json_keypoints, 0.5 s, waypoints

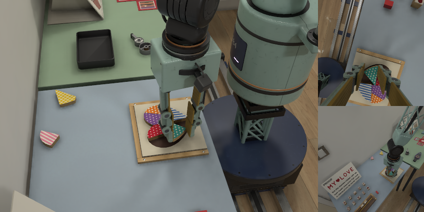R 437 429 852, 0 0 -100, 99 14 0, 40. Base. Camera 586 990 1511, -12 -69 -71, -99 17 1
{"arm": {"points": [436.9, 429.3, 971.9, 407.4, 425.1, 851.9, 466.6, 433.4, 851.9]}, "base": [0.0, 0.0, 0.000]}

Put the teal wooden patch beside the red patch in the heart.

{"arm": {"points": [438.0, 428.7, 962.4, 411.3, 424.9, 842.3, 464.9, 432.4, 842.4]}, "base": [0.0, 0.6, 0.000]}
